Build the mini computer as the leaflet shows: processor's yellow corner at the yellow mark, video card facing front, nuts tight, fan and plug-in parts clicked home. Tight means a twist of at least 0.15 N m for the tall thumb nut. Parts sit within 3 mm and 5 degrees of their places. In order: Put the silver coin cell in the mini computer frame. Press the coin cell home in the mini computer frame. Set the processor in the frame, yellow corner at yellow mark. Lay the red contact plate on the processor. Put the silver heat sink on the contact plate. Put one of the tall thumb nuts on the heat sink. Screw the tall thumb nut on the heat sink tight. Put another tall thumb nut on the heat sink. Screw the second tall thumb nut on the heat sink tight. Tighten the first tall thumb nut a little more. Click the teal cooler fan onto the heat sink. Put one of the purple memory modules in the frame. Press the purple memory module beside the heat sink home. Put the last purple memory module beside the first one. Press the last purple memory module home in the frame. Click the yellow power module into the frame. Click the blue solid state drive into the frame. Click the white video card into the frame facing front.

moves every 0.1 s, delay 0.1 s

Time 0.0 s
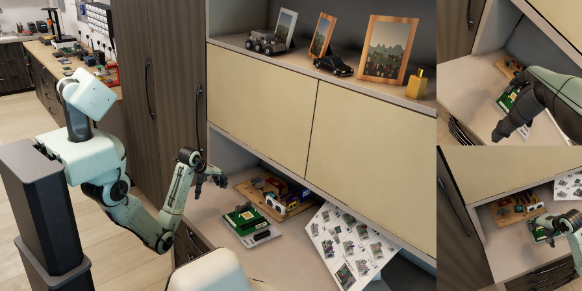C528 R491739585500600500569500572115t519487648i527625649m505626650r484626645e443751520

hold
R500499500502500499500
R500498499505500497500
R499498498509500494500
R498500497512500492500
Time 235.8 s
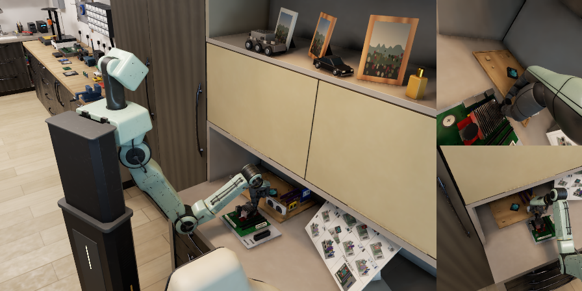C528 R548768603500600500550500586008t520537649i521574651m508554585r486550575e466753551

Rt497497500i503503500
Rt490500500i510500500
Rt485505500i514495500
Rt485509500i513492500
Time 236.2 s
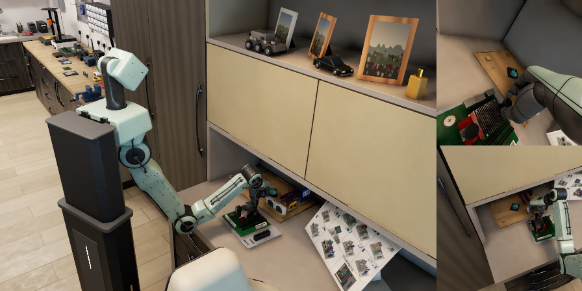C528 R548768603500600500550500586013t516533649i525578651m508554585r486550575e466753551

Rt493510499i506491499
Rt504512499i498489498
Rt512514498i493486496
Rt513514498i493486495
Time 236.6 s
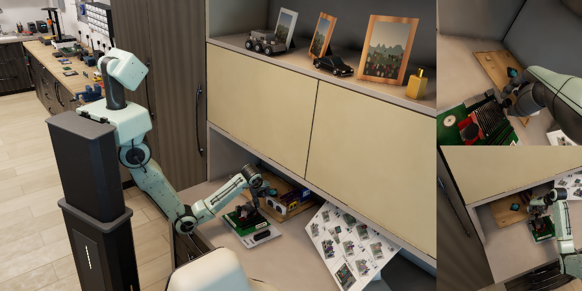C528 R548768603500600500550500586000t505544649i535566650m508554585r486550575e466753551

Rt514509499i495490496
Ri495490496
Rt515510498i494490496
Rt515512497i494489495
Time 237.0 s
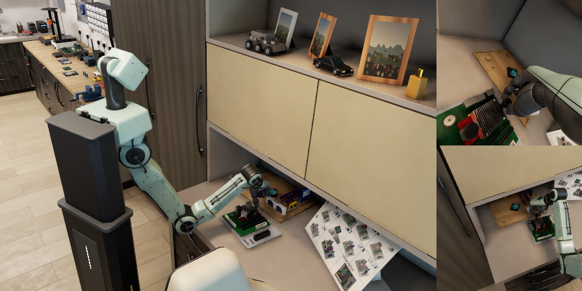C528 R548768603500600500550500586000t508542649i533567651m508554585r486550575e466753551

Rt515513495i494488494
Rt515515495i494487494
Ri495486494
Rt512517495i497485495
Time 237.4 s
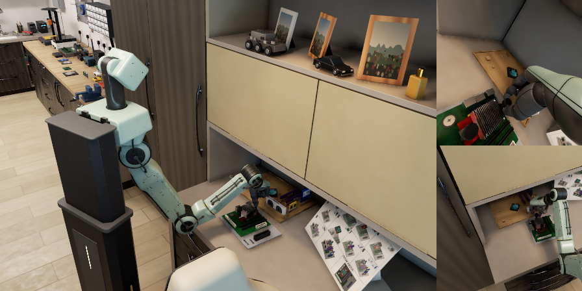C528 R548768603500600500550500586005t514538649i527572651m508554585r486550575e466753551

Rt510518494
Rt503498499i498503500
Rt502495500i499505500
Rt499496500i501504500
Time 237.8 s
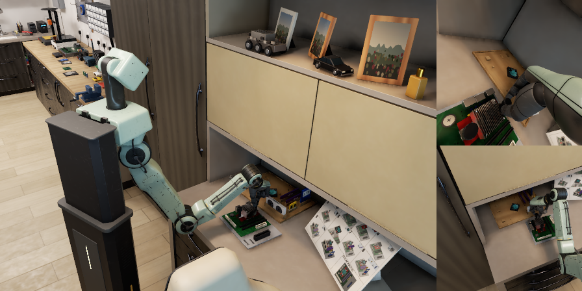C528 R548768603500600500550500586009t520536649i521575651m508554585r486550575e466753551

Rt493499500i507501500
Rt486503500i512497500
Rt484508500i514493500
Rt490509500i510492500
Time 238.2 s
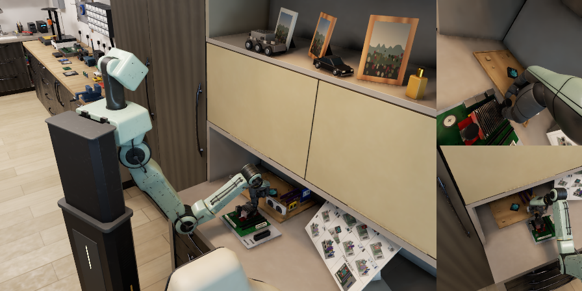C528 R548768603500600500550500586012t513534649i528577651m508554585r486550575e466753551

R500500500t500511499i502490498
Rt509513498i494487496
Rt513515498i492485495
Rt514509499i494490497
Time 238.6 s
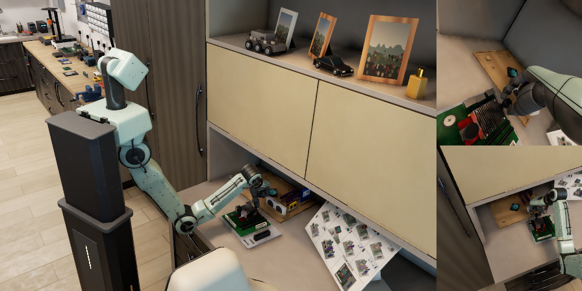C528 R548768602500600500550500586000t506544649i535566650m508554585r486550575e466753551

Ri495491497
Rt514510498i495490496
Rt514512496i494490495
Rt514513496i494489495
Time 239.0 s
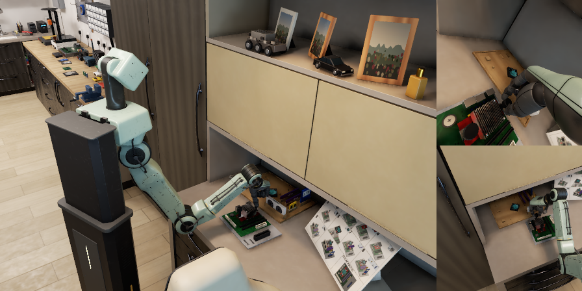C528 R548768603500600500550500586001t509541650i532568651m508554585r486550575e466753551

Rt514515495i494488494
Rt513516495i495487495
Rt512517494
Rt511518494
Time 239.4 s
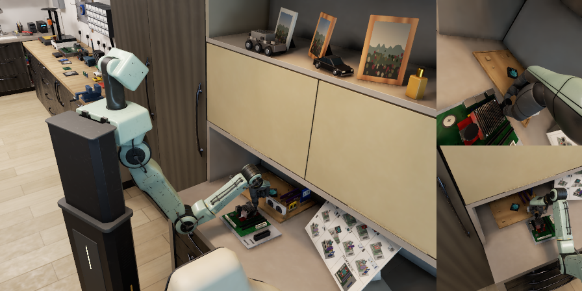C528 R548768603500600500550500586006t515538649i525572651m508554585r486550575e466753551

Rt504500499i498502500
Rt503497500i498505500
Rt502496500i499505500
Rt496498500i504503500
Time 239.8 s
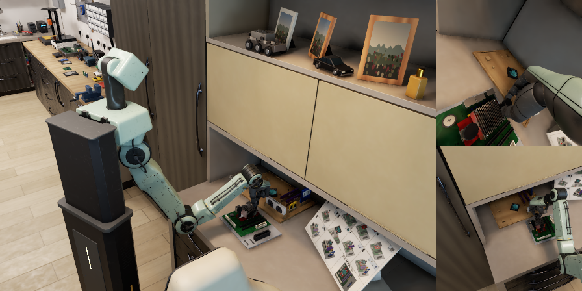C528 R548768603500600500550500586010t520536649i521575651m508554585r486550575e466753551

Rt489501500i511499500
Rt484506500i514494500
Rt486509500i512492500
Rt495510499i504491499
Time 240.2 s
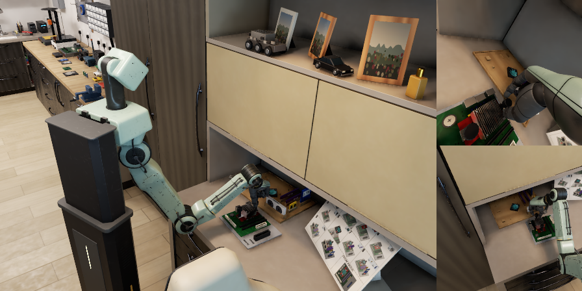C528 R548768603500600500550500586010t510535649i532576651m508554585r486550575e466753551

Rt506512499i497488498
Rt513514498i493485496
Rt515509499i494489496
hold
